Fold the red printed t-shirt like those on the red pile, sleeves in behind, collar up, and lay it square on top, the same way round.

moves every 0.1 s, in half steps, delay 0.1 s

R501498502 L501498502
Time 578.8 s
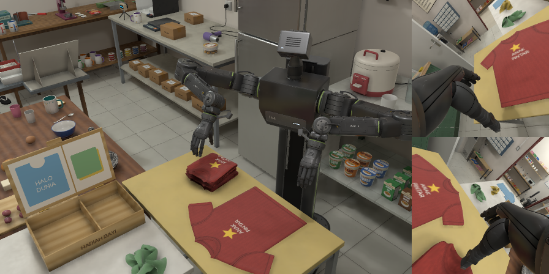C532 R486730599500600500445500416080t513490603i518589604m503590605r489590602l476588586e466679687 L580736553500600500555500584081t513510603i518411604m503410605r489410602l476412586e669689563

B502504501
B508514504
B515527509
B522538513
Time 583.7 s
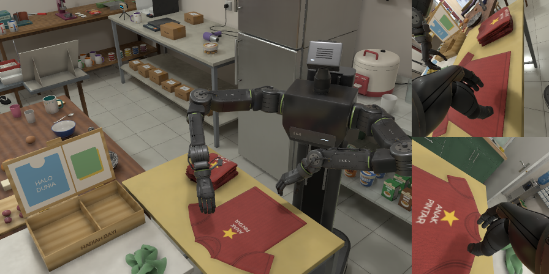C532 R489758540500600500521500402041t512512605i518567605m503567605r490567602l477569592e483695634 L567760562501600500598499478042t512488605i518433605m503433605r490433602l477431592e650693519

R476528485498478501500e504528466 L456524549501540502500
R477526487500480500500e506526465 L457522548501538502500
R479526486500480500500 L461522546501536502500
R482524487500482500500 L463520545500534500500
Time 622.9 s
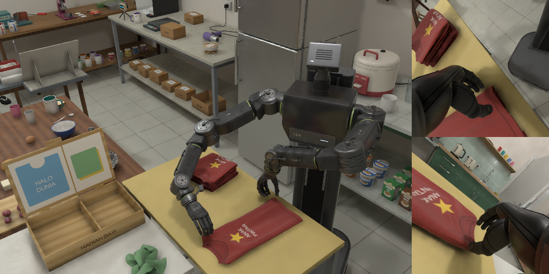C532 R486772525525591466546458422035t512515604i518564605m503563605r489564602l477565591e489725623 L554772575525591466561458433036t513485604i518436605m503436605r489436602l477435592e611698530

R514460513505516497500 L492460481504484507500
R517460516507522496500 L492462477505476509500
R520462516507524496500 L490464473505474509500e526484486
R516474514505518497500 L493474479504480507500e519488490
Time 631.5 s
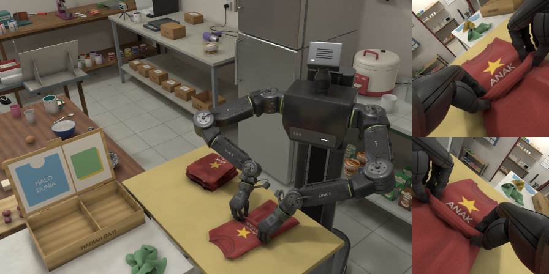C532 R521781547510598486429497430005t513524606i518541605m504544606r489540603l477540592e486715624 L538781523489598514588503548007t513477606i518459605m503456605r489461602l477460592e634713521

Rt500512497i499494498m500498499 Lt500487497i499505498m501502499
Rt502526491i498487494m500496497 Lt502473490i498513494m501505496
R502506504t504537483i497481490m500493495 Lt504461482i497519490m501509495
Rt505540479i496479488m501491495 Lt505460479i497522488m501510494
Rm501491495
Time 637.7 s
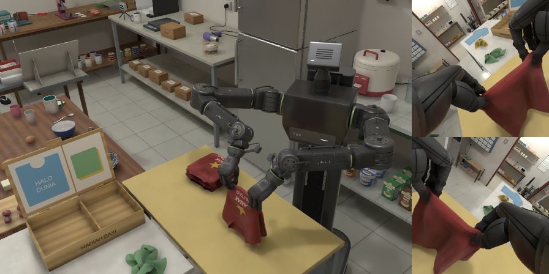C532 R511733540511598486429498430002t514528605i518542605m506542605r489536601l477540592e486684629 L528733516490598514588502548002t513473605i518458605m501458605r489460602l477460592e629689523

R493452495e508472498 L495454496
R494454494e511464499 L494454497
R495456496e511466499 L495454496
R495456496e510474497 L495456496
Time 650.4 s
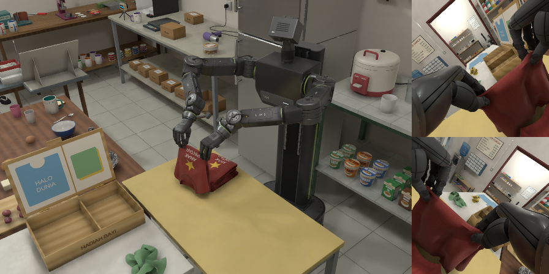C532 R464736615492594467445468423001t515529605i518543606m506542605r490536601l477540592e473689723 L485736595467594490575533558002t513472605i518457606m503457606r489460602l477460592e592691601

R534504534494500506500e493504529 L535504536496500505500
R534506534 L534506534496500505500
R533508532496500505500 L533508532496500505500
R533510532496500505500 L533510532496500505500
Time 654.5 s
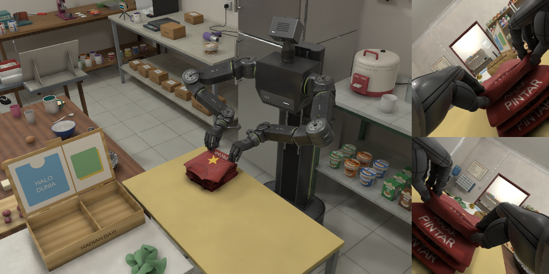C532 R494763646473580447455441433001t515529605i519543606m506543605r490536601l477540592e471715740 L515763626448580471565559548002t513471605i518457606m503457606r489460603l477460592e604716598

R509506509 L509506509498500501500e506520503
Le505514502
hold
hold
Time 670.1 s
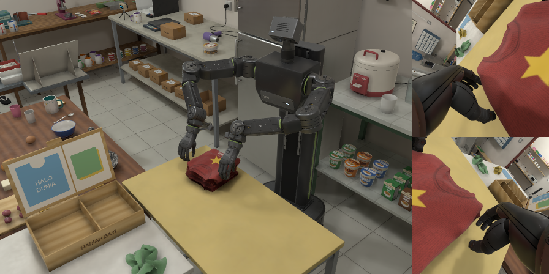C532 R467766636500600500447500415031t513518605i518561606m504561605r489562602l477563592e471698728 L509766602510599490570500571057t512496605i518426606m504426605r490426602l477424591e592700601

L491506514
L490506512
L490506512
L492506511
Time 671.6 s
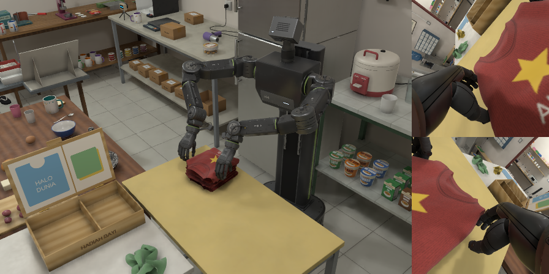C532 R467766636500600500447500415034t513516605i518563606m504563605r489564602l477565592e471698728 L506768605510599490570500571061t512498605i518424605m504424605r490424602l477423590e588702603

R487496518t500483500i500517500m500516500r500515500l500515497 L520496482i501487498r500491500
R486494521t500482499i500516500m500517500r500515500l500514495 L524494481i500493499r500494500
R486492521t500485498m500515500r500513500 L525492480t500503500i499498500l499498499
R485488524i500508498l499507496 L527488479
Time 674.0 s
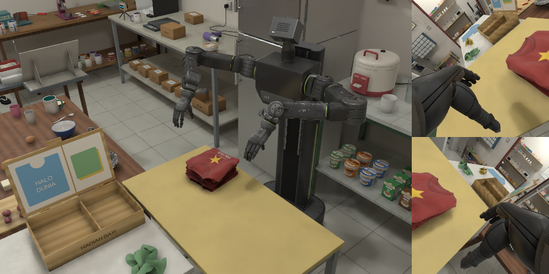C532 R464735668505600494442498419080t513489603i518586605m503590605r489590602l476587586e473691765 L538735597495600504578502563081t513511603i517410604m504411605r490410603l476412586e632690595

R518468525499502498500e509490520 L525466514504502503500
R513478516 L516476509
R507488510 L510488506
hold
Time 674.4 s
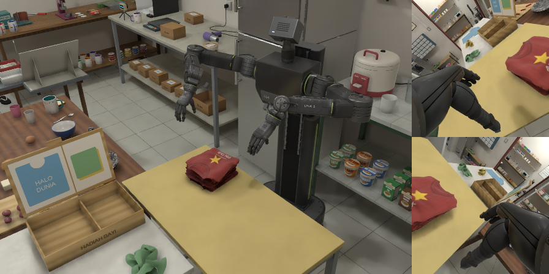C532 R466730672506600493441498419080t513489603i518586605m503590605r489590602l476587586e475690770 L542730599494600505578502562081t513511603i517410604m504411605r490410603l476412586e638688596

hold
hold
hold
hold
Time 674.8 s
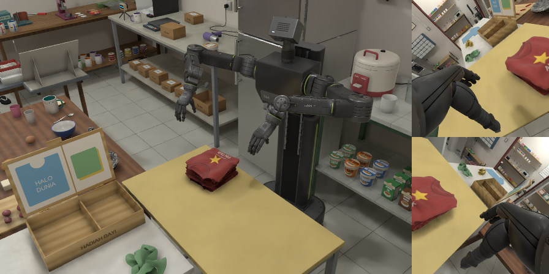C532 R466730672506600494441499419080t513489603i518586605m503590605r489590602l476587586e475690770 L542730599494600506578501562081t513511603i517410604m504411605r490410603l476412586e638688596

hold
hold
hold
hold
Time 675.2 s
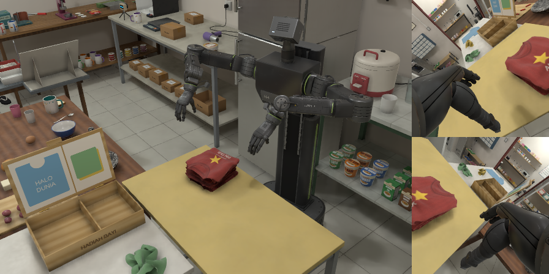C532 R466730672506600494441499419080t513489603i518586605m503590605r489590602l476587586e475690770 L542730599494600506578501562081t513511603i517410604m504411605r490410603l476412586e638688596

hold
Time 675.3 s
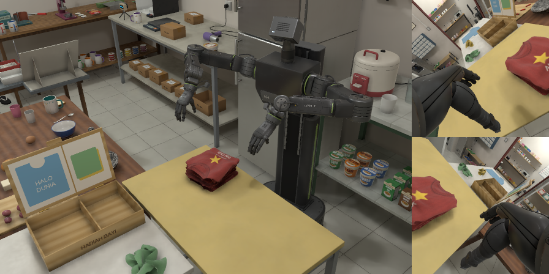C532 R466730672506600494441499419080t513489603i518586605m503590605r489590602l476587586e475690770 L542730599494600506578501562081t513511603i517410604m504411605r490410603l476412586e638688596

hold
hold
hold
hold
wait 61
done
